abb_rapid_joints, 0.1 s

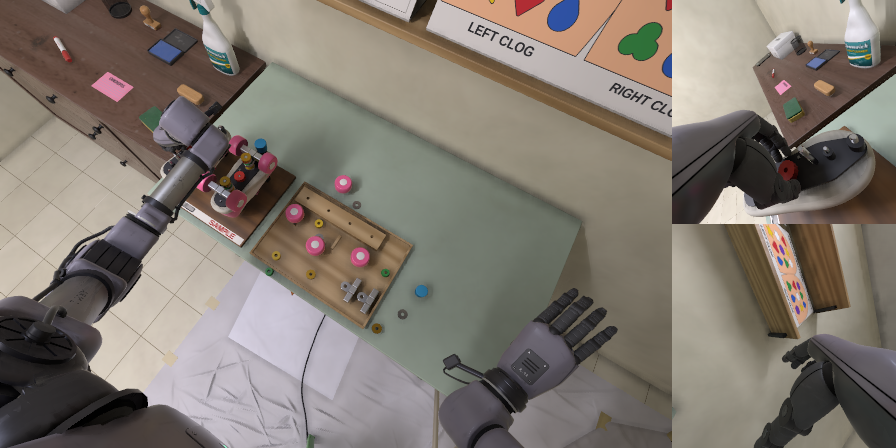R joints -26 0 136 123 21 -151, 444 -255 299, 75 -49 -44, 58 16 80, 96, tips 15 -12 123, 26 105 124, 5 106 125, -16 106 122, -40 102 103. L joints 6 35 82 -2 -86 85, 419 616 139, 0 0 -100, -3 -100 0, 33, tips 15 -22 124, 23 -70 125, 5 -70 125, -11 -40 66, -27 -38 59. Torso joints 602. Base. Head 33 69. Camera 207 30 869, 30 20 -93, 54 -84 0
T_ROB_R: MoveAbsJ [-26.4,0.4,136.0,123.4,20.9,-151.0], vmax, fine, tool0;
T_ROB_R: g_MoveTo 96.0;
T_ROB_R: Set_thumb [15.0,-12.0,123.1];
T_ROB_R: Set_index [25.9,105.4,124.4];
T_ROB_R: Set_middle [5.0,106.2,125.3];
T_ROB_R: Set_ring [-16.1,106.2,121.7];
T_ROB_R: Set_little [-39.7,102.0,103.2];
T_ROB_L: MoveAbsJ [5.8,35.1,81.9,-1.8,-85.6,85.4], vmax, fine, tool0;
T_ROB_L: g_MoveTo 32.7;
T_ROB_L: Set_thumb [15.1,-22.3,124.2];
T_ROB_L: Set_index [22.5,-69.6,125.1];
T_ROB_L: Set_middle [5.0,-70.4,124.9];
T_ROB_L: Set_ring [-11.3,-40.0,65.7];
T_ROB_L: Set_little [-27.1,-37.6,59.3];
Set_torso [601.6];
Set_base [0.0,0.0,0.0];
Set_head [32.9,68.8];

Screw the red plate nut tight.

T_ROB_R: MoveAbsJ [-26.5,0.2,136.0,123.3,20.8,-151.0], vmax, fine, tool0;
T_ROB_R: Set_ring [-16.1,106.2,121.8];
T_ROB_L: MoveAbsJ [3.9,36.2,83.6,-0.4,-83.6,83.4], vmax, fine, tool0;
T_ROB_L: g_MoveTo 24.7;
T_ROB_L: Set_thumb [15.2,-26.0,124.2];
T_ROB_L: Set_index [22.1,-65.6,125.1];
T_ROB_L: Set_middle [5.0,-67.0,124.9];
T_ROB_L: Set_ring [-11.4,-40.1,65.6];
T_ROB_L: Set_little [-27.1,-37.6,59.0];
Set_base [0.1,-0.2,0.0];
Set_head [32.8,68.8];
